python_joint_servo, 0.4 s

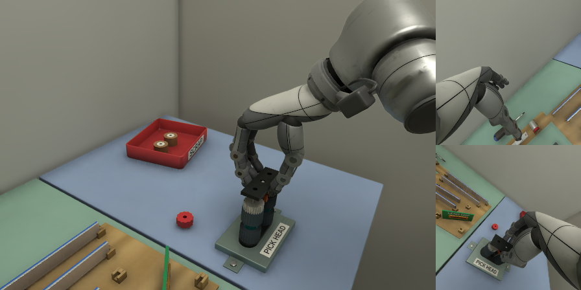R joints 9 49 -32 133 22 -78 44, 510 -263 958, 0 0 -100, 98 19 0, 23, tips 15 30 134, 25 70 136, 6 70 135, -11 69 132. L joints 43 38 -34 119 31 -100 55, 649 183 1101, 0 0 -100, -100 0 0, 104, tips 9 10 133, 25 -112 135, 6 -113 135, -11 -113 131. Torso joints 841. Base. Camera 302 77 1220, 58 -67 -48, -74 -67 5
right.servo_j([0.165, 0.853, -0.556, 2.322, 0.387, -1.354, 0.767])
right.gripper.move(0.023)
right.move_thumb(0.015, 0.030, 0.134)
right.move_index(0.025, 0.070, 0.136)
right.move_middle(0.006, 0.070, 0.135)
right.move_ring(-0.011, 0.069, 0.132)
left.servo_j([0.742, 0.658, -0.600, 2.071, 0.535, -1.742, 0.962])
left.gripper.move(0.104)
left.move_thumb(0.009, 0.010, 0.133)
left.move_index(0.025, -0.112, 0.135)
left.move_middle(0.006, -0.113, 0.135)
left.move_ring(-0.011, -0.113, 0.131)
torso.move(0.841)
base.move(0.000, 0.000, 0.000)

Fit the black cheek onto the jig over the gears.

right.servo_j([0.157, 0.849, -0.560, 2.311, 0.377, -1.339, 0.762])
right.gripper.move(0.008)
right.move_thumb(0.016, 0.042, 0.131)
right.move_index(0.024, 0.063, 0.133)
right.move_middle(0.006, 0.068, 0.134)
right.move_ring(-0.011, 0.067, 0.131)
